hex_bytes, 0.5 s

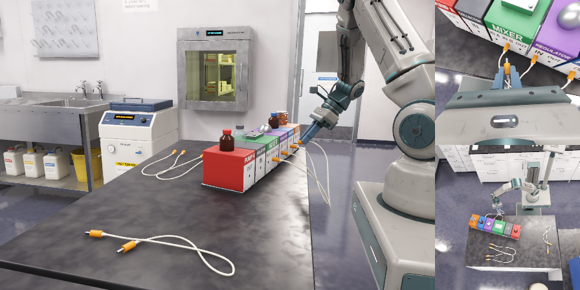R 296 232 1025, -61 79 -1, -1 0 100, 12. Base. Camera 1203, 0 24 97, 100 -1 0

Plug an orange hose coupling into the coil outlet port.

5A2CFD6B866488E9EEFF0800800800
